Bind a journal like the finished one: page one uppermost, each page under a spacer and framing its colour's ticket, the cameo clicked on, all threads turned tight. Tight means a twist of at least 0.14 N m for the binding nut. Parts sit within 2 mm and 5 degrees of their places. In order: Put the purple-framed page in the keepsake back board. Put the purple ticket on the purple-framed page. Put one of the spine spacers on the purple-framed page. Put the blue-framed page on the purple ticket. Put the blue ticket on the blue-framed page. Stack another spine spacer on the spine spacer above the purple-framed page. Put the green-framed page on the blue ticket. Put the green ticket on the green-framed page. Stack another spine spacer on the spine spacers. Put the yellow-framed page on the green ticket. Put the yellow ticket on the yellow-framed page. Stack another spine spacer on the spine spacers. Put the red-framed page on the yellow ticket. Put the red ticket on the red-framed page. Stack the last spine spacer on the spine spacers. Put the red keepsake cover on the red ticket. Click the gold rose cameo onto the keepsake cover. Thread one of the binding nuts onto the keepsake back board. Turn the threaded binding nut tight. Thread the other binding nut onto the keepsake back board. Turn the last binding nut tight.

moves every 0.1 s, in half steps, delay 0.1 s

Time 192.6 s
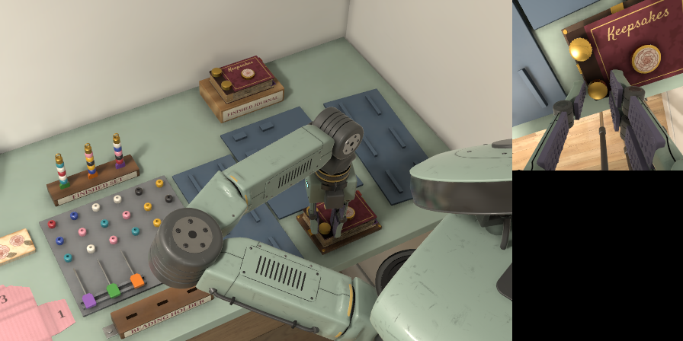C548 R535816508501600500595499532028e475746440

R500500498500384500500e500500498
R500500500500384500500e498508502
R500500500500390502500e500502504
R500500500500408500500
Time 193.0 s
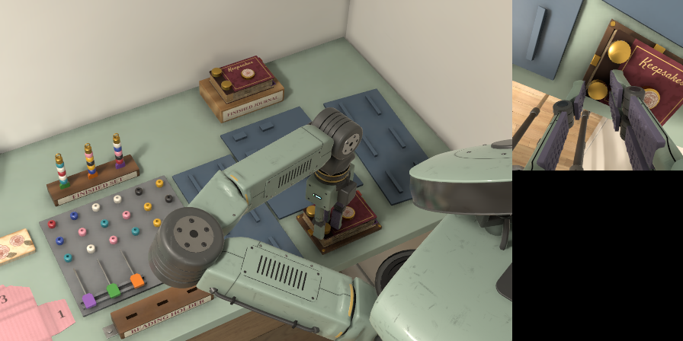C548 R535816508500600500540500592028e475747440

R500500500500438500481
R500500500500484500500
R500500500500532500500
R500500500500572500500
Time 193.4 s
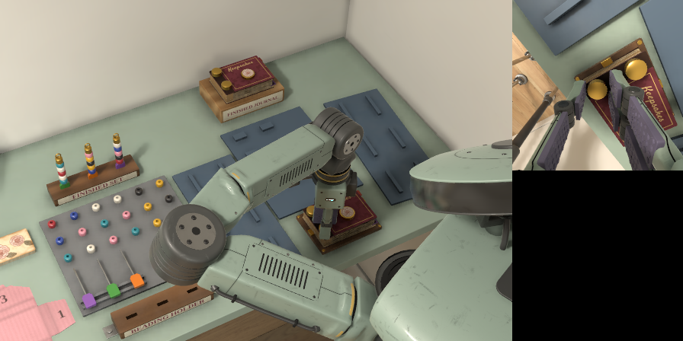C548 R535816508500600500510500599021e475746440

R500500502500598500500e488542510
R500500502500606500500
R500500502500608500500
R500500500500610500500
